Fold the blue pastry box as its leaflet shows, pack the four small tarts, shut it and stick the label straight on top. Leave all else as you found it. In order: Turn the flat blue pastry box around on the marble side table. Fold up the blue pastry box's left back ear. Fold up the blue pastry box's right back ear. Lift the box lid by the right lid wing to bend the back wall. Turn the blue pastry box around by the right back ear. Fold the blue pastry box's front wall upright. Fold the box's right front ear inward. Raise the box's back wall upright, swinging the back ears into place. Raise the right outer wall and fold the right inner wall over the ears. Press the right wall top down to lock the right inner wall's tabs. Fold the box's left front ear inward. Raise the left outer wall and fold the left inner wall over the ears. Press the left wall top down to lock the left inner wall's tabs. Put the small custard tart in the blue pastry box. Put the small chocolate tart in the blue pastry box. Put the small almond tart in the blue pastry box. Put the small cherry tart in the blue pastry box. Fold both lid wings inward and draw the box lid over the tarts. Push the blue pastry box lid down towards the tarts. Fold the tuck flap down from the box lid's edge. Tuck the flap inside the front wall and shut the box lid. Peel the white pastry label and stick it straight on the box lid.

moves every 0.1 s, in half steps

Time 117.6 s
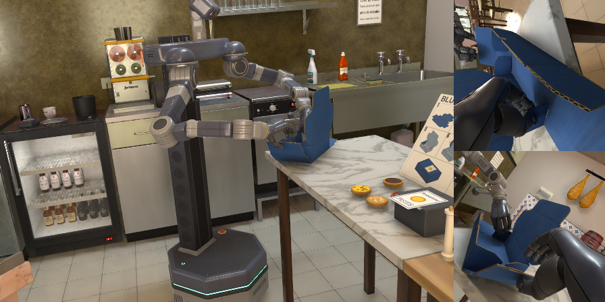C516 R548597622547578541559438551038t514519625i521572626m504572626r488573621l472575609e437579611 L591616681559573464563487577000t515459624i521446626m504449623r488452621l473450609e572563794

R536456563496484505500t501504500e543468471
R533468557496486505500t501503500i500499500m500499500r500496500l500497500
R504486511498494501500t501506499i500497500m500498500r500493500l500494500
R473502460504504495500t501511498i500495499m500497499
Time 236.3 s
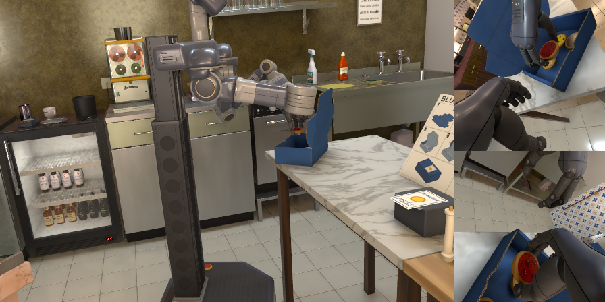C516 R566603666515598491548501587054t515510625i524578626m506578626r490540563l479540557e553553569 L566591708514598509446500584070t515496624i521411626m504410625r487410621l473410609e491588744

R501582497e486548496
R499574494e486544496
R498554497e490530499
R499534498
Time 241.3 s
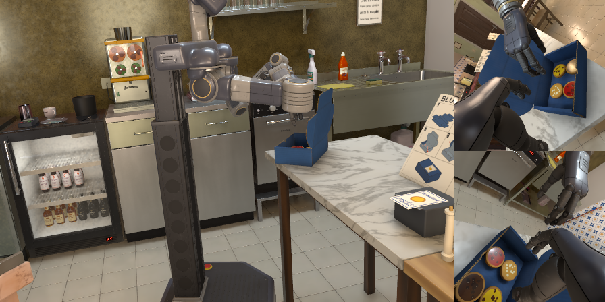C516 R565585651523597500533493594070t515504625i524589626m506589626r490540566l479539560e549546552 L574579692526596489487515598086t515503624i524402625m506401625r490460565l478461559e506583748

R497422398508470491500 L516470463492532491500i500505500r500500501
R498422400507470489500 L517470465493532492500t500495500i500505500m500506500
R499422402509470488500 L515470466493530492500t500499500i500501500m500501500e548476500
R501422401510470490500 L514470464491530492500t500497500i500501500m500501500r500500499l501500499e546478497
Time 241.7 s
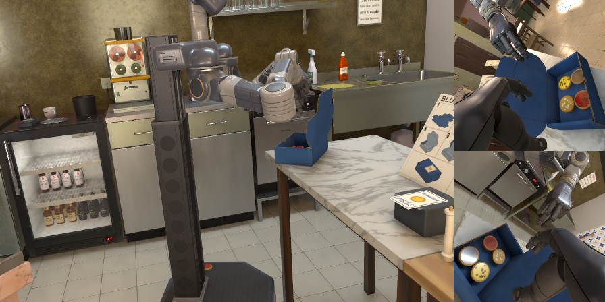C516 R565568630530595512510484598070t515504625i524589626m506589626r490540566l479539560e531545529 L578572684528593477512520597074t515497624i524408625m506407625r490460566l478461560e517578748

R500424399508470491500 L516470463491532492500t500499500i500503500m500503500r500499500l501500500
R509432398508470491500 L518470462492532491500t500498500i500501500m500502500r500500499l500500499
R538466400510470490500 L519470464492530491500t500500501i500502500m500502500r500500501l500500501
R565502401509470488500e478550501 L517470465491530492500t500500501l500500501
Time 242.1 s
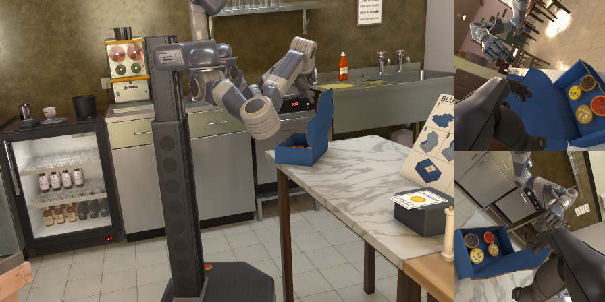C516 R570557609534590526485477596070t515504625i524589626m506589626r490540566l479539560e518554521 L582565675527589464537525590071t515496625i524410625m506410625r490460566l479461560e529574745

R577520401507470489500e492538507 L517470465491532492500t500501500l501500500
R579522400508472491500e512522514 L519470464492532491500t500500499
R577522401508472491500e527508519 L517470465492530491500
R570522409507472489500e537492520 L514472469493528492500
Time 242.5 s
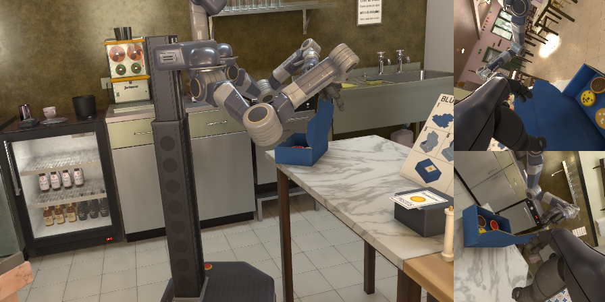C516 R588561587533585540462473589070t515504625i524589626m506589626r490540566l479539560e519560524 L586559667522585453559527576070t515496624i524410625m506410625r490460566l479461560e540568740

R543514446503482494500 L509482479495518496500
R513504483
hold
R497500502
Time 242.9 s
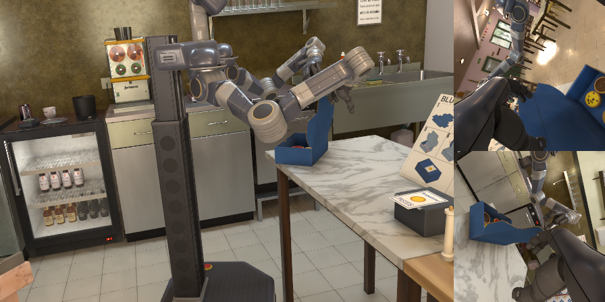C516 R591562583533584543457473586070t515504625i524589626m506589626r490540566l479539560e523558525 L587557665521584450563527573070t515496624i524410625m506410625r490460566l479461560e544566737

hold
hold
R500502500 L500502500
R501502502 L499502503
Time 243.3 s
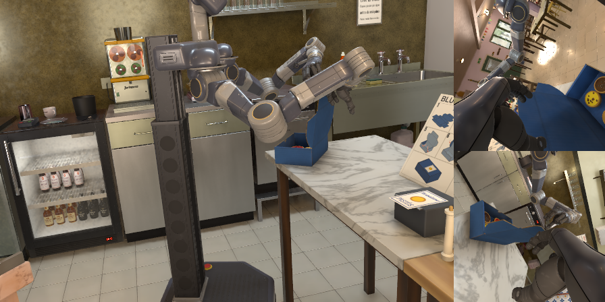C516 R592563583533584542458473586070t515504625i524589626m506589626r490540566l479539560e523558525 L587558665521584450563527573070t515496624i524410625m506410625r490460566l479461560e544566737

hold
hold
hold
hold
B498503498
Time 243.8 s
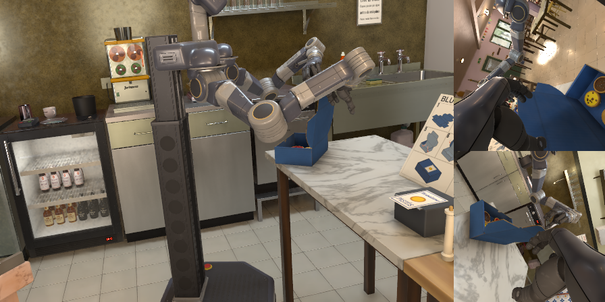C516 R592563583533584542458473586070t515504625i524589626m506589626r490540566l479539560e523558526 L587558666521584450563527573070t515496624i524410625m506410625r490460566l479461560e544566737

B491510493
B482520486
B473530480
B466538475
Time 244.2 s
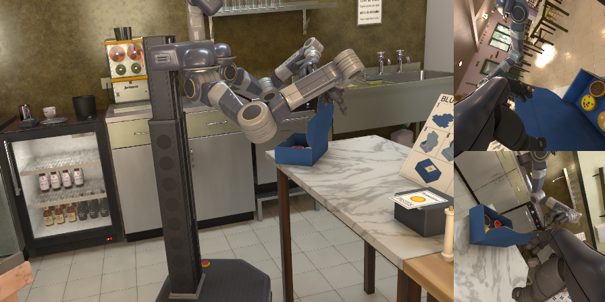C516 R584563586534584541461473588070t515504625i524589626m506589626r490540566l479539560e512558532 L583558669519585450566527570070t515496624i524410625m506410625r490460566l479461560e541566743

B462543471
L499500503 B461545469
B462543470
B466539473
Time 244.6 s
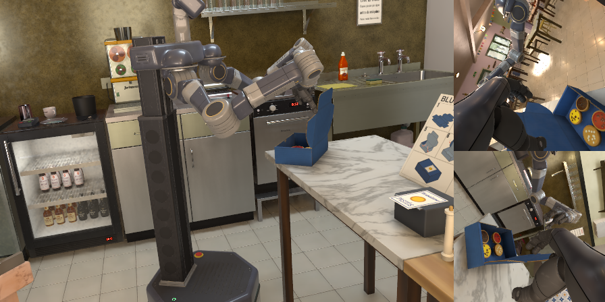C516 R563562599538584538469473591070t515504625i524589626m506589626r490540566l479539560e488558550 L570557681514584448572527564070t515496624i524410625m506410625r490460566l479461560e537566758

B471533477
B478525483
B487515490
B496507495
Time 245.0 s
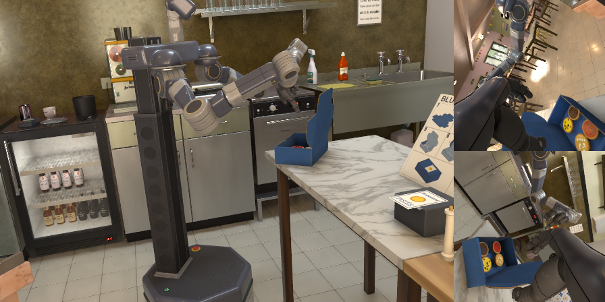C516 R553562607540585535474474593070t515504625i524589626m506589626r490540566l479539560e475558562 L564557689511584447575528560070t515496624i524410625m506410625r490460566l479461560e535566766

R500502491502500499500 B500511491
B502524480
B502539469
B502549463
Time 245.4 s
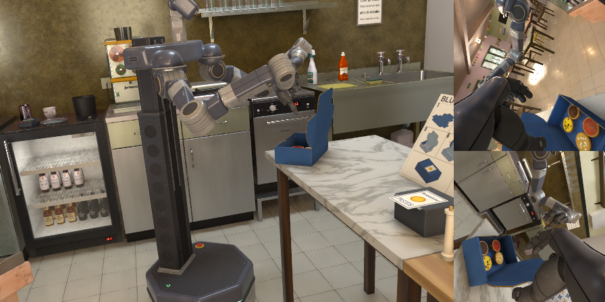C516 R552563607543584534480472594070t515504625i524589626m506589626r490540566l479539560e471558570 L567558688508585448579527556070t515496624i524410625m506410625r490460566l479461560e543566770

B502553461
B502550462
B502540468
B502526478
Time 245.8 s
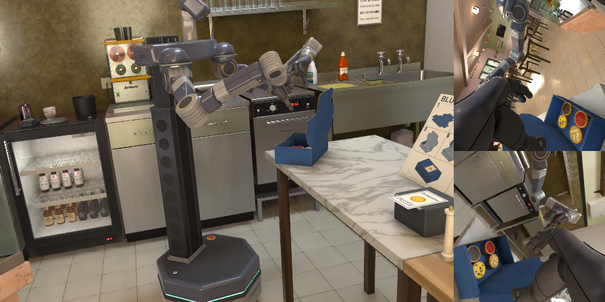C516 R551562618546584528490473596070t515504625i524589626m506589626r490540566l479539560e466558587 L576558697502584446584528546070t515496624i524410625m506410625r490460566l479461560e560566778

R494502490 B501511491
hold
hold
hold
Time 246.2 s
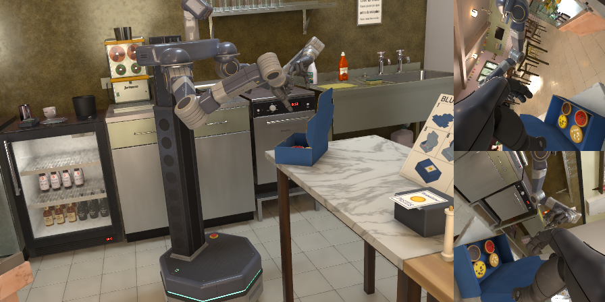C516 R550563617547584528492473596070t515504625i524589626m506589626r490540566l479539560e465558589 L576557696501584446585527545070t515496624i524410625m506410625r490460566l479461560e562566779

hold
hold
hold
hold
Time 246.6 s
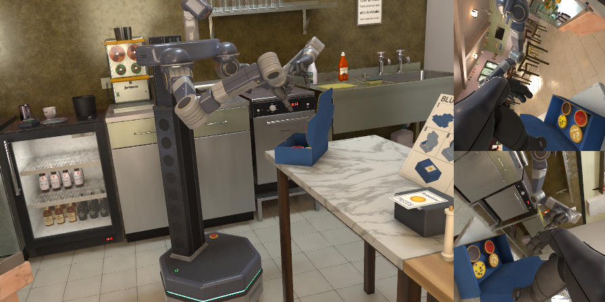C516 R551563618546584528492473596070t515504625i524589626m506589626r490540566l479539560e465558589 L577558697501584446585527545070t515496624i524410625m506410625r490460566l479461560e562566779

hold
R517498497t500502500i500498500m500497500 L527504475t500496500i500503500m500503500
R537498493t500503500i500496500m500495500 L559512450i500501500m500501500r500500499
R547500489t500503500m500495500 L572516441i500501500m500501500r500500498l500500499e532466443
